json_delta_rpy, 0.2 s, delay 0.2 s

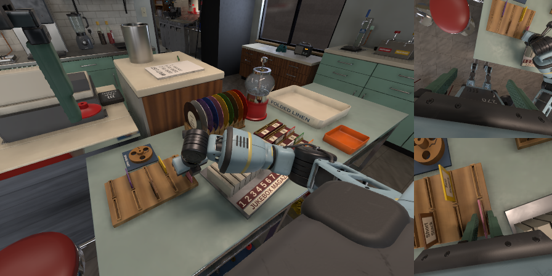R 560 -215 49, 40 -1 -92, -1 -100 0, 22. L 362 48 466, 0 0 -100, 0 -100 0, 110. Base. Head -32 38. Camera 149 -46 555, 67 -42 -62, -53 -85 0

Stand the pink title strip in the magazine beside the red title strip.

{"right": {"grip": 0.00}}
